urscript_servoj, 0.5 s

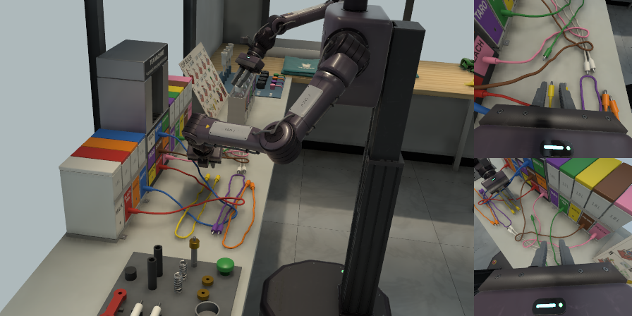R joints 49 100 -65 123 -35 15 68, 442 -301 1014, 43 51 -74, 76 -64 0, 24. L joints 34 37 -48 82 -65 -2 19, 477 71 835, 1 -67 -74, -100 0 -1, 24. Torso joints 783. Base. Camera 183 1608 1620, 11 -89 -44, -99 -15 5
servoj([0.8504, 1.7417, -1.1277, 2.1390, -0.6096, 0.2576, 1.1891]) # right
rq_move(200) # right
servoj([0.5987, 0.6453, -0.8465, 1.4239, -1.1410, -0.0288, 0.3319]) # left
rq_move(199) # left
set_torso([0.783])
set_base([0.000, 0.000, 0.0000])

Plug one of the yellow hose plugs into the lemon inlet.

servoj([0.5980, 0.6154, -0.8719, 1.3578, -1.1182, -0.0296, 0.2912]) # left
set_base([0.000, 0.000, -0.0001])
